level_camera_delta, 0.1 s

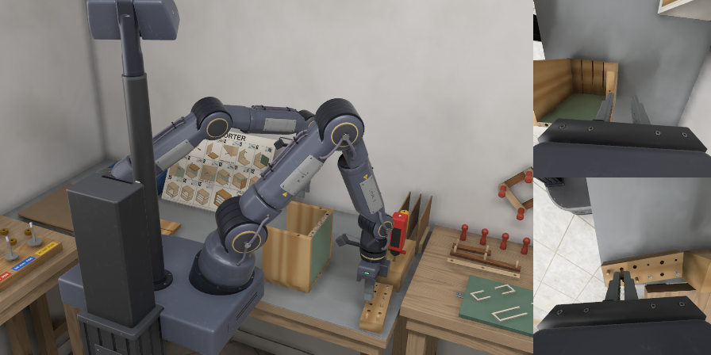R 273 936 1222, 0 100 0, 43 0 91, 6. L 116 800 1567, -2 100 0, 43 0 90, 30. Base. Camera 1019, 0 43 90, 100 0 0

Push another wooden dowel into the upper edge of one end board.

R479456516500500500494 L471496547 B500500500
